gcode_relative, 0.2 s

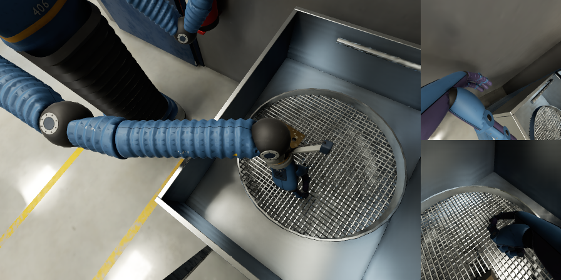R 1081 46 44, 28 59 -76, 36 -80 -48, 0, tips 35 90 107, 30 119 141, 6 31 67, -9 29 61. L 736 511 227, 72 -50 -48, -30 -85 44, 116, tips 15 27 139, 23 -111 142, 6 -111 142, -11 -111 137. Camera 1016 -152 665, -32 18 -93, 80 57 -17

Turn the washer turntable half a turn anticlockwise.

T1 G91 G1 X5.8 Y2.2 Z-0.6 A0.0 B-0.2 C0.0 S0.0
